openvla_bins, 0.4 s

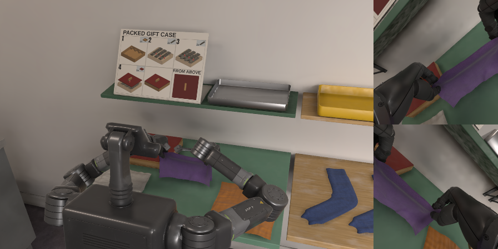R 88 158 1529, 12 71 69, 19 -70 69, 0, tips 15 38 124, 22 49 125, 4 49 125, -12 47 122, -28 49 110. L -102 134 1587, 12 72 68, -38 67 -64, 0, tips 15 -40 123, 20 -54 125, 4 -51 125, -13 -47 122, -27 -49 110. Base. Camera 1788, -5 -86 -50

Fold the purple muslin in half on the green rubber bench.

128 128 128 128 128 128 0 128 128 128 128 128 128 128 128 128 128 128 128 128 128 128 128 128 128 128 128 128 0 128 128 128 128 128 128 128 128 128 128 128 128 128 128 128 128 128 128
